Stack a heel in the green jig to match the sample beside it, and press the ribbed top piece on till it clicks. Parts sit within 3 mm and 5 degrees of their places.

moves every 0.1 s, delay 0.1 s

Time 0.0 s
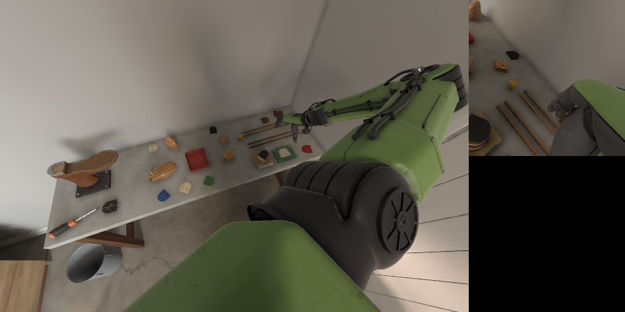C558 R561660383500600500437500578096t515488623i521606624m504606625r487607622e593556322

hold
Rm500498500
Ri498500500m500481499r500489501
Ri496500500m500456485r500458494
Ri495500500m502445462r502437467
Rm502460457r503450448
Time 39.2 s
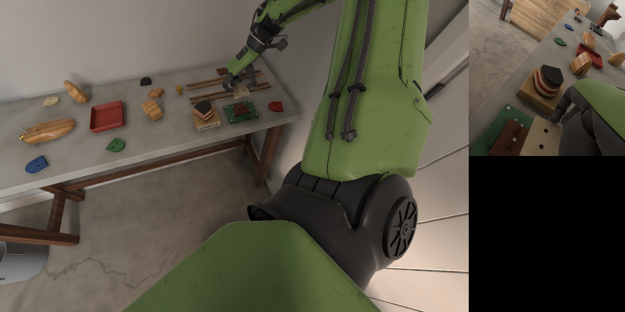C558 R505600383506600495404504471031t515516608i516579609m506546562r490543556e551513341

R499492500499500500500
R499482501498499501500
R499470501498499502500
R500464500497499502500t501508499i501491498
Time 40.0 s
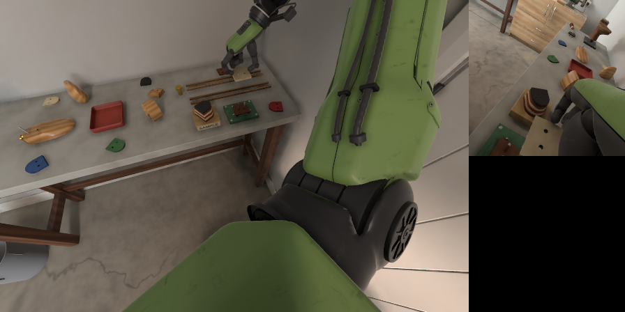C558 R505583383503599490405500469032t515515608i516578609m506546562r490543556e552508338

hold
hold
R500503500
R500509500e500509500
R500517500e500518500
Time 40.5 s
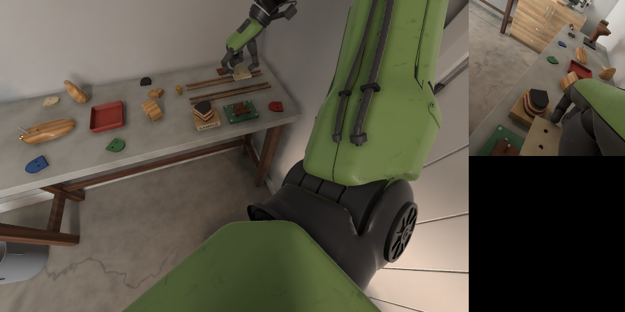C558 R505583383503599490405500469032t515515608i516578609m506546562r490543556e552509338

R500523500e500523500
R500525500e500523501
R500525500e500522501
R500522500e500521500
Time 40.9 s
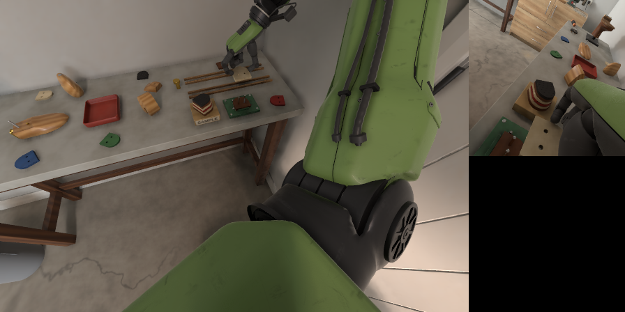C558 R505584383503599490405500469032t515515608i516578609m506546562r490543556e552508338

R499518500e500520499
R499511500e500516499
hold
hold
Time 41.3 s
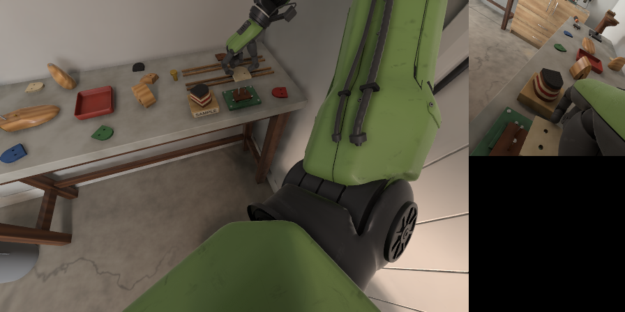C558 R505583383503599490405500469032t515515608i516578609m506546562r490543556e552508338

hold
hold
hold
R501501495498500500500
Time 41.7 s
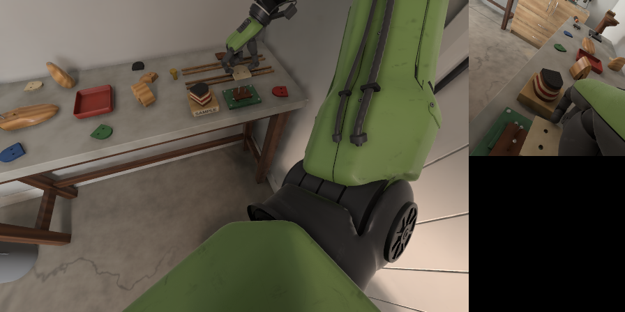C558 R505583383503599490405500469032t515515608i516578609m506546562r490543556e552508338

R502501489495499501500
R502503486493500500500
R502505486492501498500
R501508489494501498500
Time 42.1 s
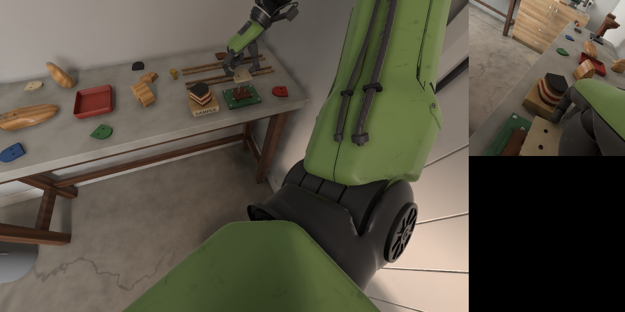C558 R506584378503598483405498469032t515515608i516578609m506546562r490543556e553509338

R500508494496501498500
R501507497
R500505499
R500504500
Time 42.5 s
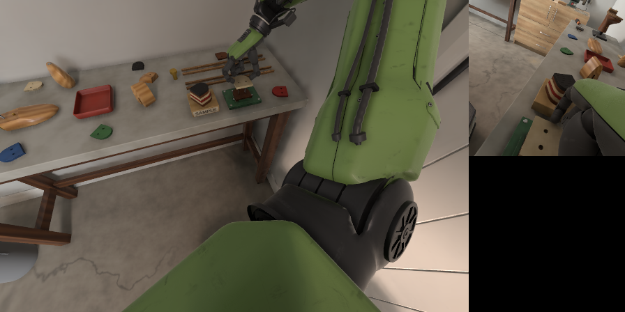C558 R506586376505597477405498470032t515515608i516578609m506546562r490543556e553510339

R500503500501500500500
R500504500
R500506500
R500508500
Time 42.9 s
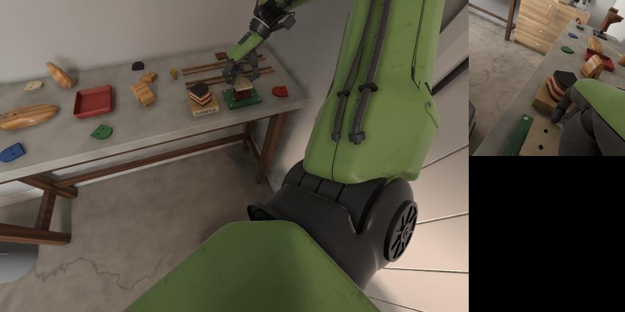C558 R506589376505597478405498470032t515515608i516578609m506546562r490543556e553510339

R499510500501500499500
R499512500
R500512499501500499500
R500510500501500500500
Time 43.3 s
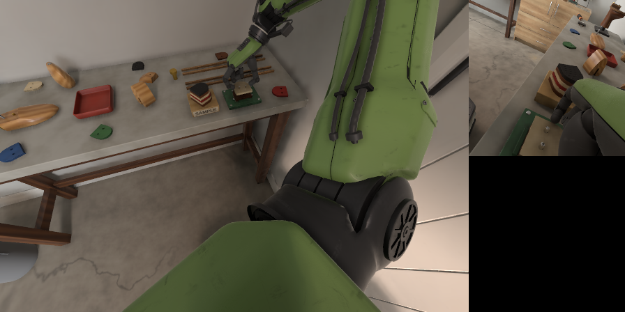C558 R506593376506598479405500470032t515515608i516578609m506546562r490543556e552512340

R500508500502500500500
Rt502508499
hold
R500501500
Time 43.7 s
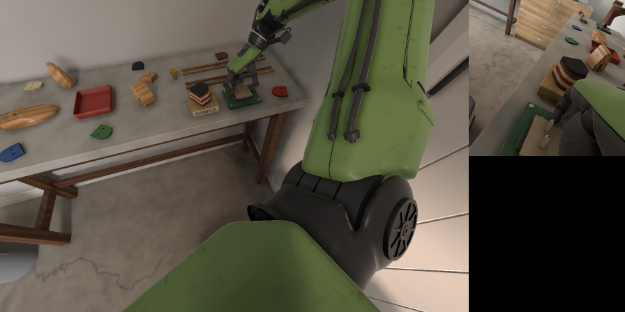C558 R506596376506598481405500470032t515515609i516578609m506546562r490543556e552513341

hold
Rt500506499i500494499
R500500500t500502500i500498500
R500499500t500499501i500501501
Rt500498503i500502504
R500499499500500500500t499496506i499504506
Ri500504506m500500501r500500501
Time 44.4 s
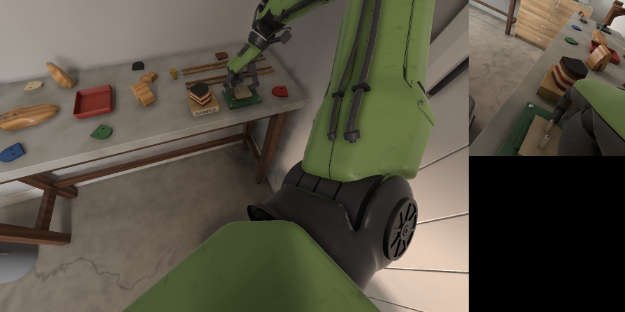C558 R506596376506598481405500470035t516513612i515581613m506546562r490543556e552513341

Rt500498503
Rt500499501i500501501m500499504r500499503
R500498500t500499501m500498507r500499505
R500495500i500501500m500498508r500499505e499495500
R500492500t499499500i500501500m500500506r500499505e499491500
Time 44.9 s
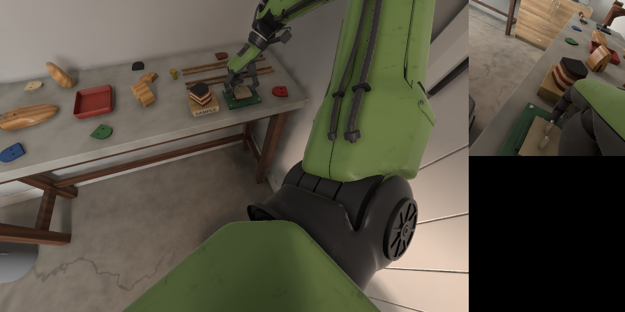C558 R506595376506598480405500470038t516511615i515583616m506544567r490542559e552512340

R500489499m500500504r500499504e499488500
R500486499r500499503e499486500
R500482500e499483500
R500479500m500500501e499480500
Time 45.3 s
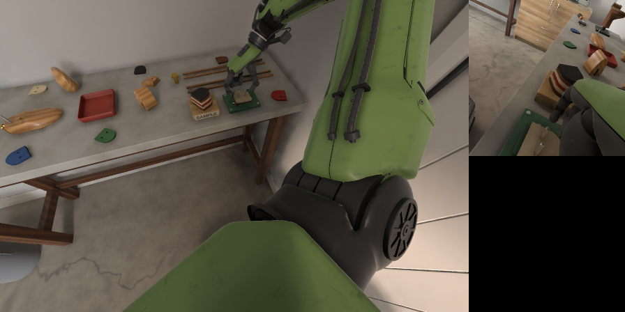C558 R506596376506598481405500470039t515510615i515584616m506543574r490540565e552512340

R500477500r500500501e500478500
R500474499e500477500
R500472499e500476499
R500474500e500477499
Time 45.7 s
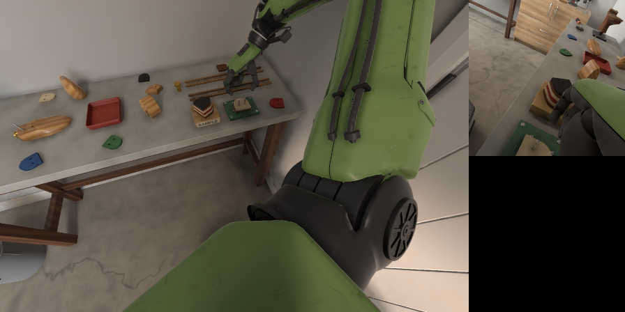C558 R506595376506598480405500470039t515510615i515584616m506543574r490540566e552511340

R500476500e499478500
R500478499e499478500
R500477499e500478500
R501477499e500478500
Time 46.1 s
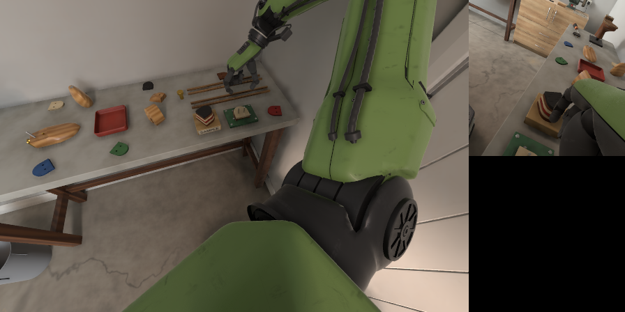C558 R506594376506598480405500470039t515510615i515584616m506543574r490540566e552511340

R501478499e500478500
R500478499e499478500
R500477499e499478500
R500477500e499478500
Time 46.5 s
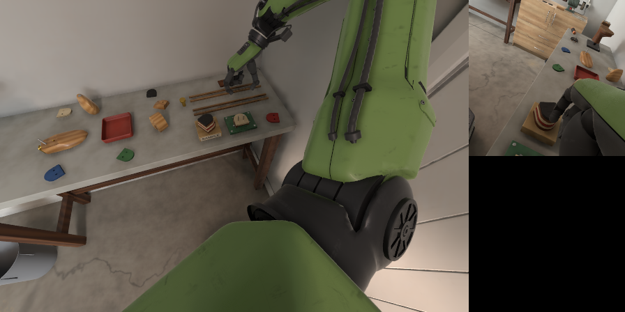C558 R506594376506598480405500470039t515510615i515584616m506543574r490540566e552511340

R500477500e499478500
R500476499e499478500
R500476499e500477500
R500478499e500478500
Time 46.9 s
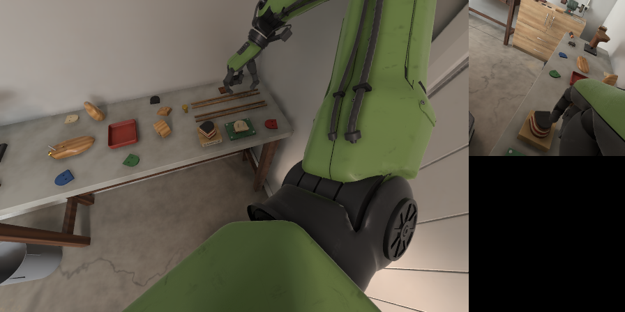C558 R506594376506598480405500470039t515510615i515584616m506543574r490540566e552512340

R501478499e500478500
R501477500e500478500
R500476500e499477500
R500477499e499477500
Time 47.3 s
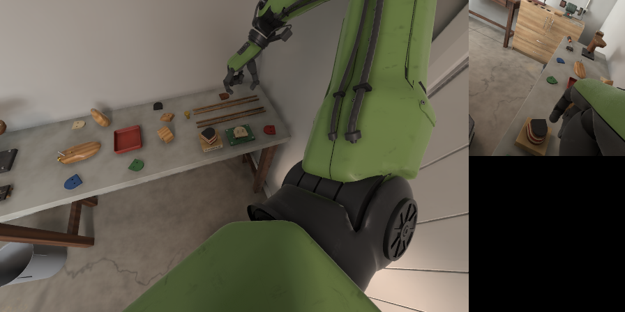C558 R506594376506598480405500470039t515510615i515584616m506543574r490540566e552512340

R500477499e499478500
R500477499e500478500
R500477499e500478500
R500478500e499478500
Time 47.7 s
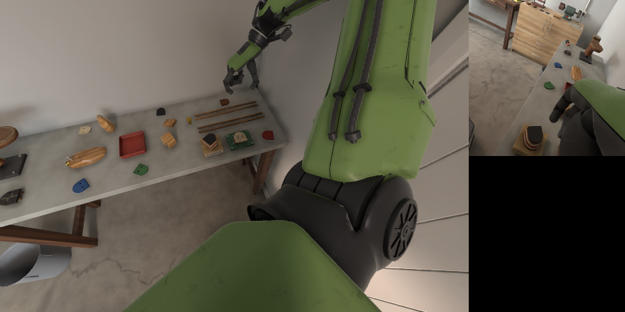C558 R506594376506598480405500470039t515510615i515584616m506543574r490540566e552511340

R501477500e499478500
R500477499e500478500
R500477499e500478500
R500476499e499478500
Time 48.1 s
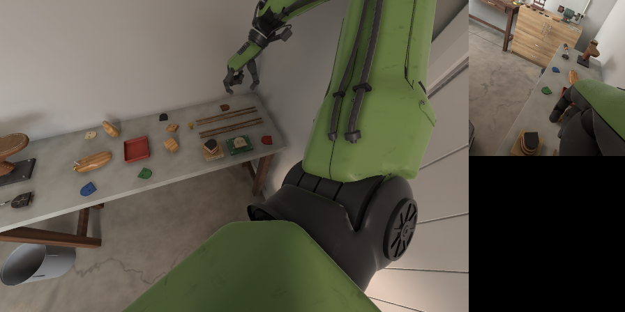C558 R506594376506598480405500470039t515510615i515584616m506543574r490540566e552512340

R500477500e499478500
R500478500e499478500
R500478499e500478500
R500476499e500478500
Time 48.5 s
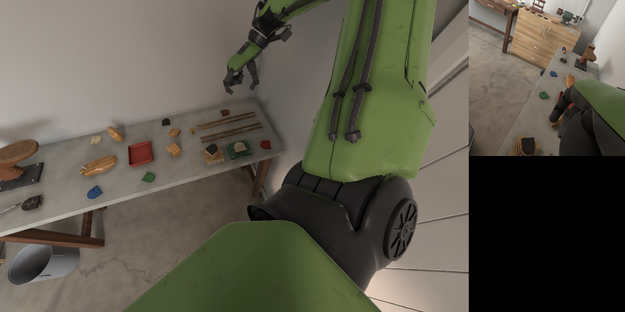C558 R506595376506598480405500470039t515510615i515584616m506543574r490540566e552512340

R500477499e500478500
R501480500e499479501
R501484500e499481501
R500487500e499485501
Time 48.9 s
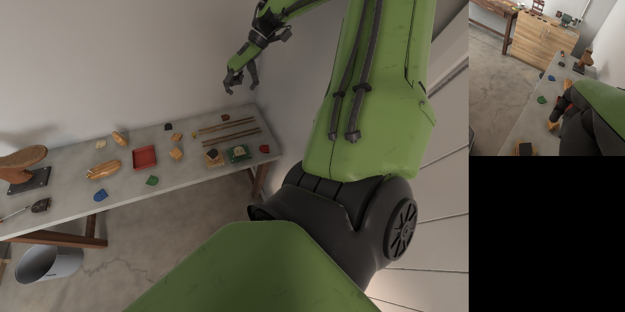C558 R506595376506598480405500470039t515510615i515584616m506543574r490540566e552511341

R499490499e499490500
R499493499e499494500
R500496500
hold
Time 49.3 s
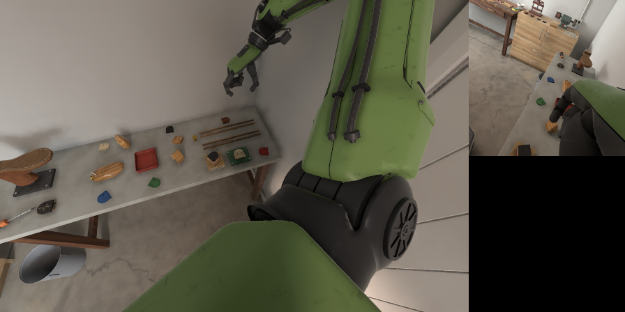C558 R506596375506598481405500470039t515510615i515584616m506543574r490540566e552513341

hold
hold
R499498500
R499494500e499494500
R500489499e499489500
